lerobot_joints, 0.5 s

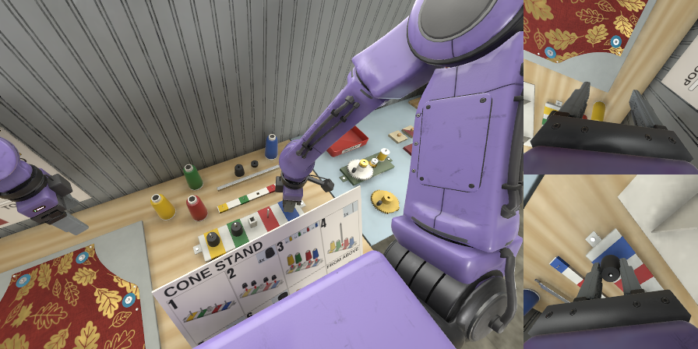R joints 147 15 6 132 -39 -25 -13, 369 -241 52, -1 0 -100, -86 50 0, 34. L joints 136 49 39 104 -40 -85 -13, 500 277 172, 0 0 -100, 97 25 0, 72. Torso joints 709. Base. Head -25 54. Camera 117 -31 635, 53 -25 -81, -42 -91 0
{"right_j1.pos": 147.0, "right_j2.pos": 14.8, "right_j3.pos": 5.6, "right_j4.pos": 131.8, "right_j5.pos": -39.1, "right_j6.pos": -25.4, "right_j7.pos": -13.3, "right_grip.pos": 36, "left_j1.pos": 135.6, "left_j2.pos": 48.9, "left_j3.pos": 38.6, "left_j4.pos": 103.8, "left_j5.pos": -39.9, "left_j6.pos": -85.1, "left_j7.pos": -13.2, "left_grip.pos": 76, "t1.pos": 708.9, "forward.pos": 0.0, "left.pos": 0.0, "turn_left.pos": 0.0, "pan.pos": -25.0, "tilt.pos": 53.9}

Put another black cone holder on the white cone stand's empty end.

{"right_j1.pos": 143.3, "right_j2.pos": 12.6, "right_j3.pos": 5.0, "right_j4.pos": 130.8, "right_j5.pos": -41.1, "right_j6.pos": -21.2, "right_j7.pos": -13.0, "right_grip.pos": 25, "left_j1.pos": 135.6, "left_j2.pos": 48.8, "left_j3.pos": 38.7, "left_j4.pos": 103.8, "left_j5.pos": -39.9, "left_j6.pos": -85.1, "left_j7.pos": -13.2, "left_grip.pos": 76, "t1.pos": 708.9, "forward.pos": 0.0, "left.pos": 0.0, "turn_left.pos": 0.0, "pan.pos": -24.9, "tilt.pos": 53.9}
